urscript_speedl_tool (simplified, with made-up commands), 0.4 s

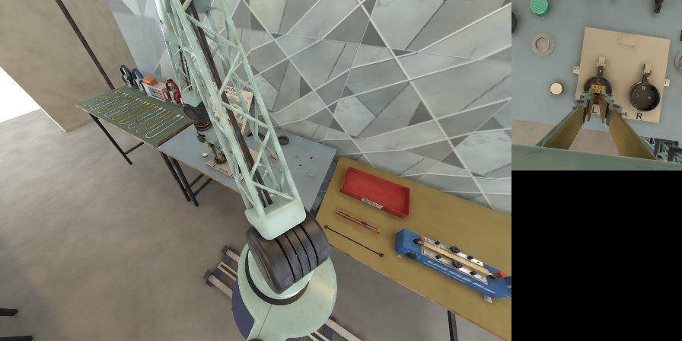R -231 713 760, 9 98 17, 86 2 -52, 13. Base. Camera 792, 0 75 66, 100 0 0

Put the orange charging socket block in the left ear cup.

speedl(in_tool([-0.005, 0.004, 0.015, 0.00, 0.00, -0.01]), a=5)
rq_move(241)
set_base([0.000, 0.000, 0.000])
